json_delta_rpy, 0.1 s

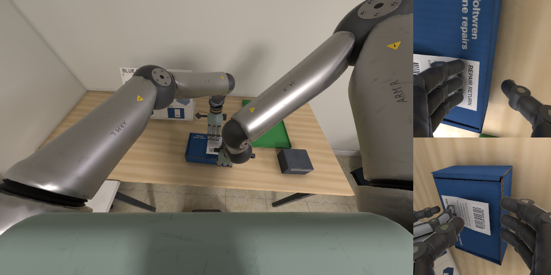R 415 -78 144, 44 5 -90, -90 11 -43, 44, tips 0 -32 145, 23 30 147, 0 31 147, -23 30 147. L 559 -40 86, -21 3 -98, 97 -11 -22, 46, tips 0 33 145, 23 -29 146, 0 -31 147, -23 -31 146. Base. Head 0 56. Camera 125 -1 698, 56 0 -83, 0 -100 0

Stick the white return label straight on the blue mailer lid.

{"right": {"position": {"x": 3.3, "y": -15.9, "z": 3.4}, "rotation": {"roll": 1.7, "pitch": 2.3, "yaw": 0.4}, "grip": 0.36}, "left": {"position": {"x": -0.4, "y": 0.0, "z": 0.1}, "rotation": {"roll": 0.0, "pitch": -0.7, "yaw": 0.0}, "grip": 0.34}}
